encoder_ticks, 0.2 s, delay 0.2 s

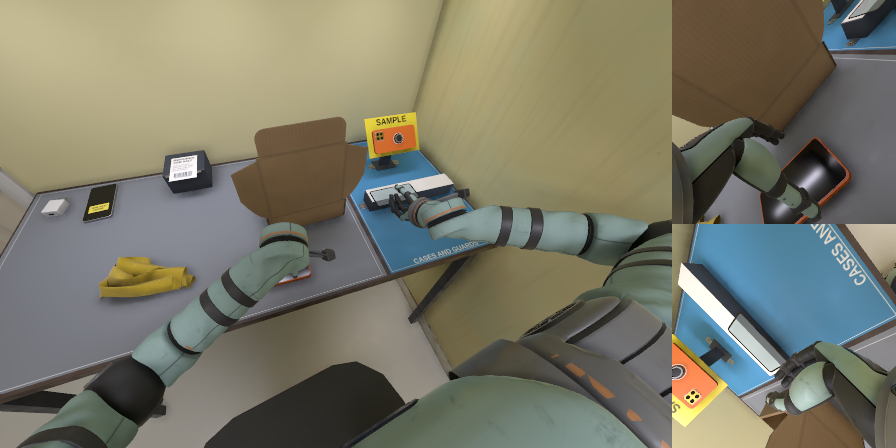R joints 4 82 -24 128 29 -59 -87, 461 -399 134, 99 -12 0, 0 0 -100, 18, tips 12 24 105, 18 55 105, 3 54 105. L joints 49 2 -53 95 44 -118 100, 436 -92 65, 0 1 -100, -99 13 0, 81, tips 13 11 103, 18 -89 104, 4 -90 105. Torso joints 272. Base. Camera 114 -37 575, 56 -30 -77, -43 -90 4
2093,2979,1778,3510,2381,1377,1060,18,12,24,105,18,55,105,3,54,105,2600,2075,1442,3133,2549,700,3191,81,13,11,103,18,-89,104,4,-90,105,272,0,0,2048

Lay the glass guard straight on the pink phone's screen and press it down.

2102,2857,1704,3400,2250,1435,1027,18,12,24,105,18,55,106,3,55,105,2600,2075,1442,3133,2549,700,3191,81,12,12,103,18,-89,104,4,-90,105,272,0,0,2048
